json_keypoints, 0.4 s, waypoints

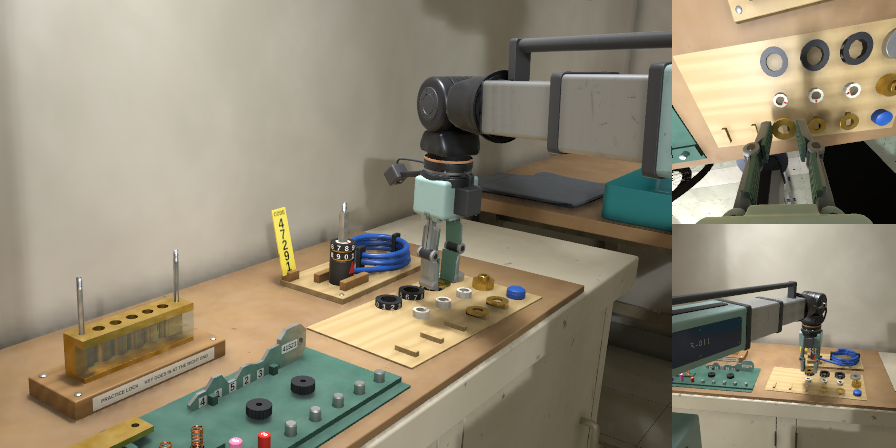R 652 -309 71, 0 0 -100, -15 -99 0, 31. Base. Camera 159 579 412, 58 -77 -27, -79 -61 4
{"arm": {"points": [651.5, -308.5, 191.2, 655.4, -283.9, 71.1, 647.8, -333.9, 71.2]}, "base": [0.0, 0.0, 0.000]}

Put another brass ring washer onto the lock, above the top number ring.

{"arm": {"points": [788.1, -323.0, 273.6, 790.1, -302.7, 153.5, 785.7, -344.3, 153.7]}}
